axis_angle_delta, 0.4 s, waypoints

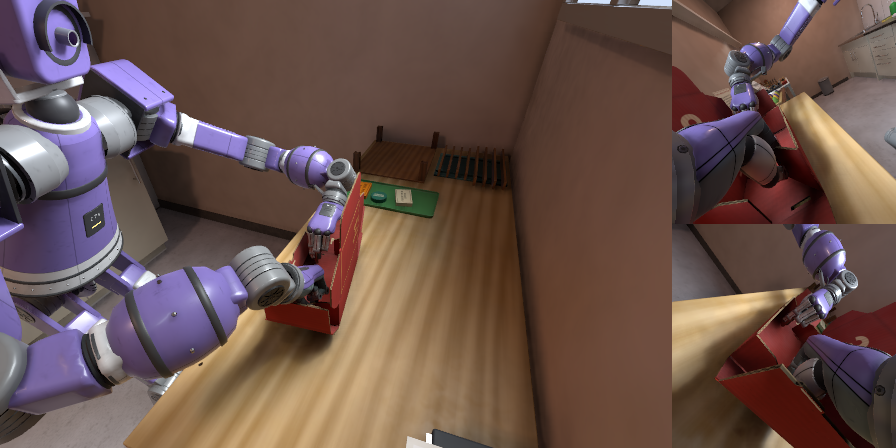R 561 -64 868, 28 0 -96, 1 100 1, 0, tips 15 43 124, 16 55 125, 6 45 64, -10 42 56. L 516 109 855, -12 -32 -94, 8 94 -33, 0, tips 7 -38 123, 18 -44 123, 6 -45 62, -10 -43 55. Base. Camera 691 -450 1372, -16 79 -59, 98 19 -2

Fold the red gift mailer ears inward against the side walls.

right position: 0.1 -0.1 -0.4; rotation: -0.19 0.98 0.03 1.0; thumb: 0.5 2.8 -1.4; index: 0.6 -2.8 -1.5; middle: 0.0 0.0 -0.1; ring: 0.0 0.0 0.0
left position: -0.1 2.9 1.8; rotation: -0.57 0.81 -0.08 2.0; thumb: 1.2 -3.0 -1.3; index: 0.4 2.3 -1.4; middle: 0.0 0.1 0.1; ring: 0.0 0.1 0.1
base: 0.0 0.0 0.0
